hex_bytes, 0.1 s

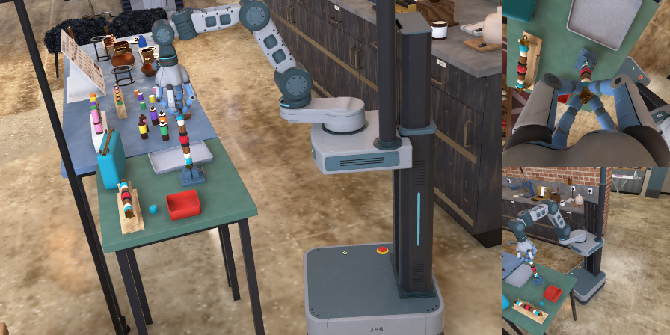R -335 747 1847, 1 100 0, 99 -1 -10, 21, tips 0 -20 154, 19 0 155, 0 19 155, -20 0 155. Base. Camera 1013, -6 47 88, 99 12 0

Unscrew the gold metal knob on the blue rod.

7FD7FA8027FE7FF84CD738007EF8018128008038008158027EB800803800800800
